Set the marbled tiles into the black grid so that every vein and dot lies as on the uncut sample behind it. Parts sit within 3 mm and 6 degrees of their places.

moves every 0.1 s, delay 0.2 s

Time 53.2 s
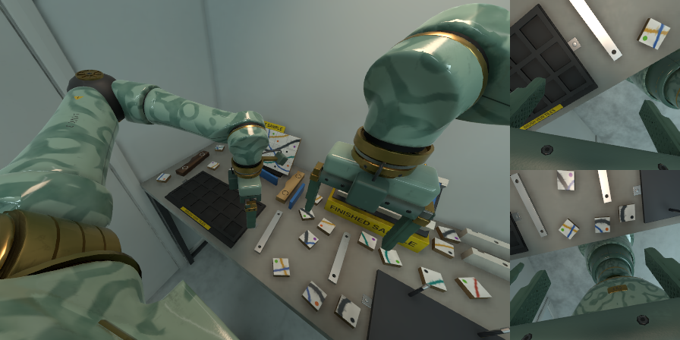C539 R538562293500600500581500441110e593504247 L496593327500600500512500401109e426524338 E536539

L502501542500514500500
L503503550500516500500
L503505553500517499500
L503508554501517499500
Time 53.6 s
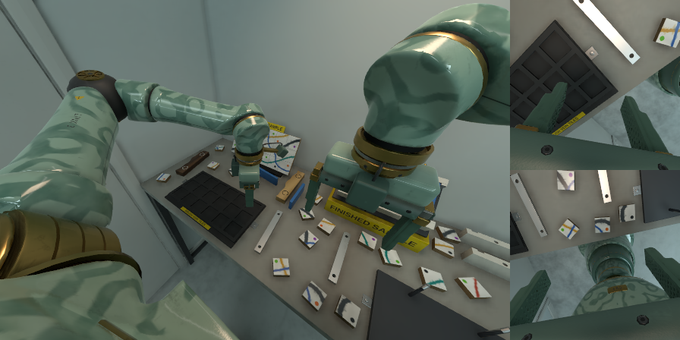C539 R538562293500600500581500441110e593504247 L497593343499600499494499400063e427524338 E536539

L503512554501518499500
L503516553501517500500
L503520551501516500500
L503527546501515499500
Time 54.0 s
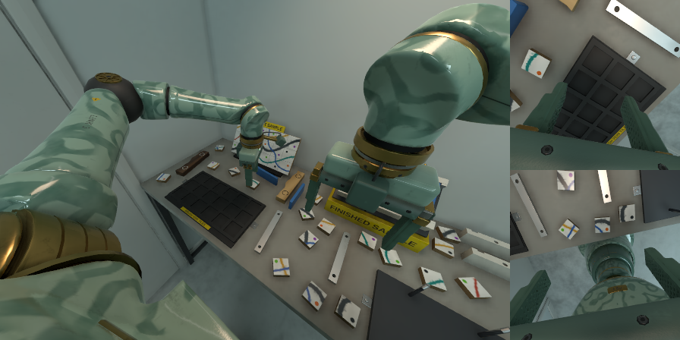C539 R538562293501600500581500441110e593504247 L498597365500600499470499405063e432526340 E536539

L502534541501514499500
L501538530501510499500
L501537518501506500500
L501530509501503500500
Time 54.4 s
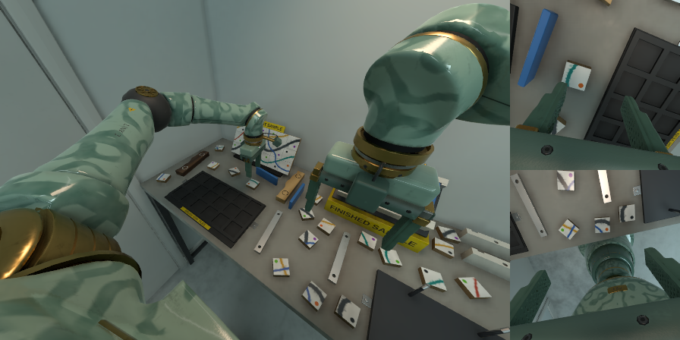C539 R538562293501600500581500441110e593504247 L499611387500600499448499415063e447536344 E536539

L501520503
L501509500
L500502499
hold
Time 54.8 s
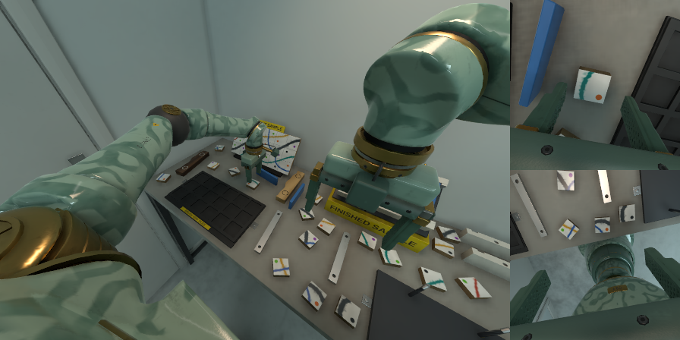C539 R538562293500600500581500441110e593504247 L499622391500600500444500417063e451542344 E536539

hold
L496508504
L494516506500501500500
L496517504
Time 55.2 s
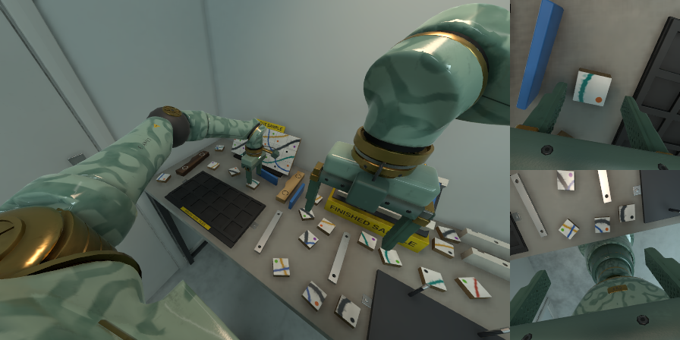C539 R538562293500600500581500441110e593504247 L499622390500600500444500417063e450542344 E536539

L499514501
L500512500
L500511499
L500507499
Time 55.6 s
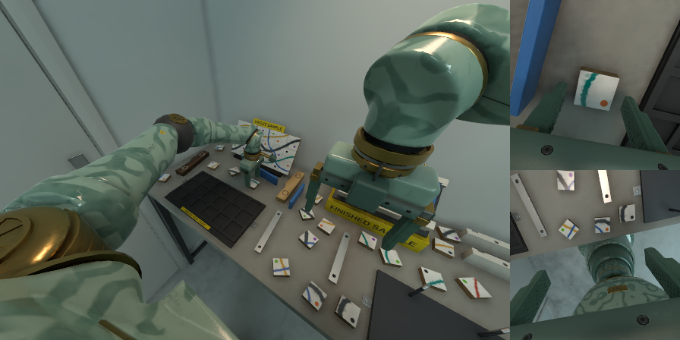C539 R538562293500600500581500441110e593504247 L498630392500600500443500418063e453547343 E536539

L500504500500500500472
hold
L500499499
hold
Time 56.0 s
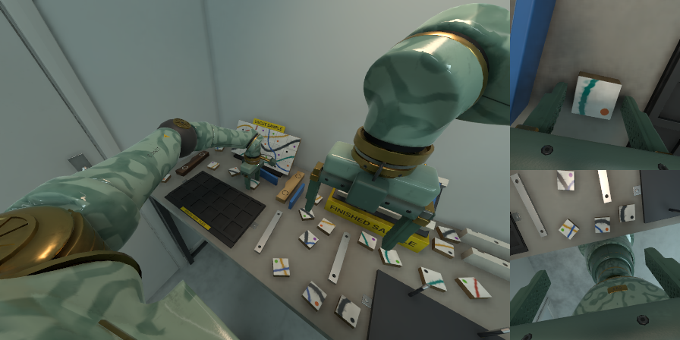C539 R538562293500600500581500441110e593504247 L498633393500600500443500418046e454549343 E536539

L499498500500500499490
L500490500500500499490
L498482499500500500500
L489479493
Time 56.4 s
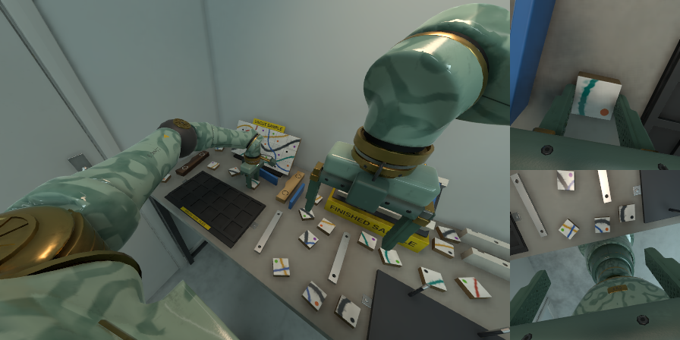C539 R538562293500600500581500441110e593504247 L498632392500600500443500418045e452548343 E536539

L477479487
L462484479e452479495
L450489472500501500500
L444493469
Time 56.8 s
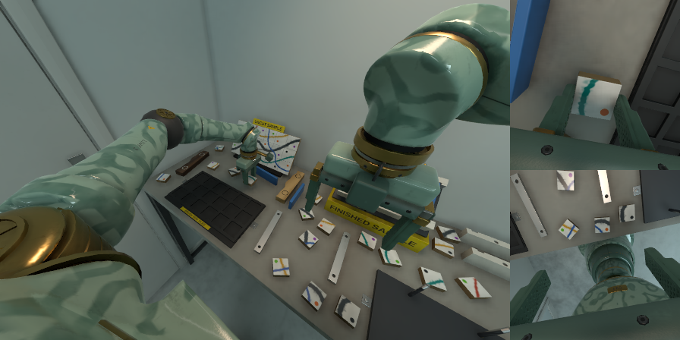C539 R538562293500600500581500441110e593504247 L491624389500600501443501418045e438540343 E536539

L444496468499501501500
L445499468e443507472
L445500469499501501500e445510467
L449503472
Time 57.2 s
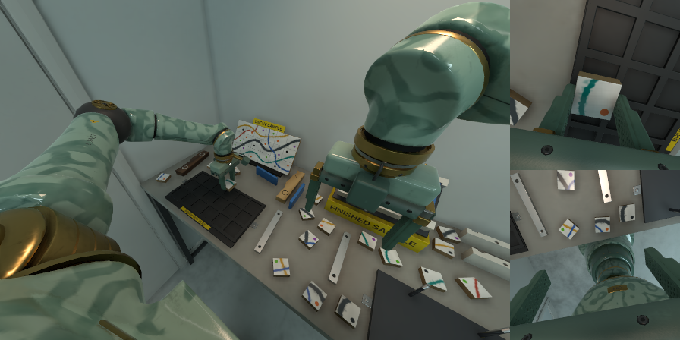C539 R538562293500600500581500441110e594504247 L470621377501600501442501418045e417537336 E536539

L458506476499501500500
L470508483
L483509490
L493506496
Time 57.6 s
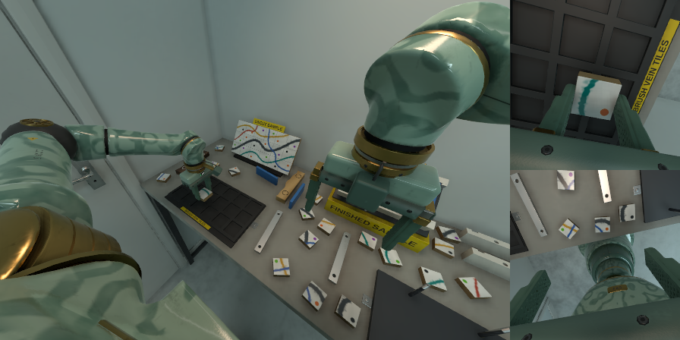C539 R538562293500600500581500441110e594504247 L447623364501600500441500419045e394542320 E536539

L498502499
hold
hold
L500506497
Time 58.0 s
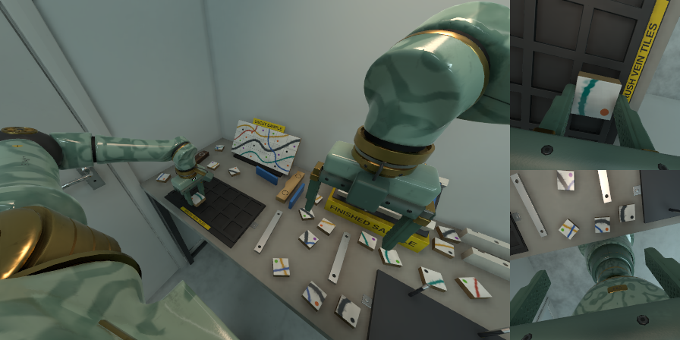C539 R538562293500600500581500441110e593504247 L444625362500600500441500419045e393543319 E536539

L501512496500501500500
L501513497
L500512499
L500508500
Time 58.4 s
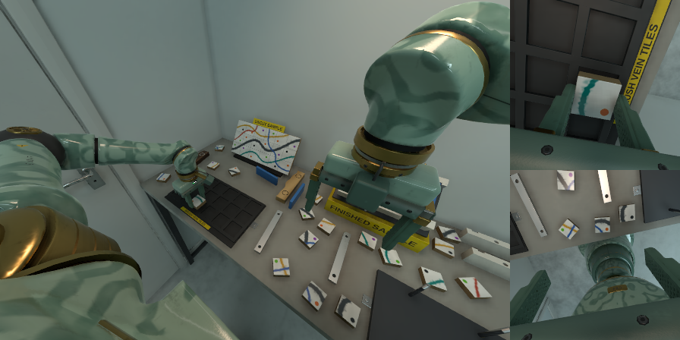C539 R538562293500600500581500441110e593504247 L444629361500600499440500420045e394543320 E536539

L500504500500500500510
L500502499501500500505
L500499499
L500490500
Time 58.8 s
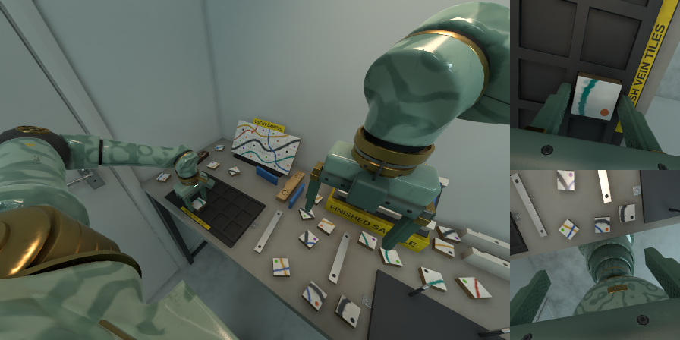C539 R538562293500600500581500441110e593504247 L444632361500600500440500420054e395543321 E536539

L502482499500499501500
L513481495500495501500
L528484490500490500514
L544489484500484500500
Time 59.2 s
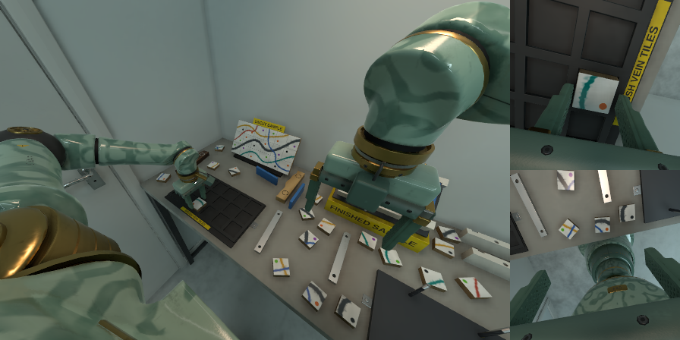C539 R538562293500600500581500441110e594504247 L447626361500600500443500418050e394543320 E536539

L556493481500479500500
L560495479500478500500
L560496478500478500500
L560498478500478500500
